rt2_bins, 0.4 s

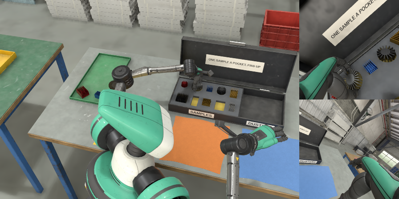R 499 -250 315, 43 0 -90, 90 0 43, 96, tips 15 -12 123, 21 106 124, 4 106 125, -13 107 122, -28 104 102. L 644 335 68, -1 -2 -100, -80 -60 2, 51, tips 14 -9 125, 24 -76 125, 6 -74 125, -10 -43 55, -22 -42 51. Base. Camera -150 -657 1253, 32 62 -71, 86 -50 -6

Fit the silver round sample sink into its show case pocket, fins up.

0 128 128 128 128 128 128 0 128 128 128 128 128 128 128 128 128 128 128 128 128 128 128 128 128 126 128 128 128 160 129 129 128 128 128 128 128 128 128 128 128 128 128 128 128 128 128 128
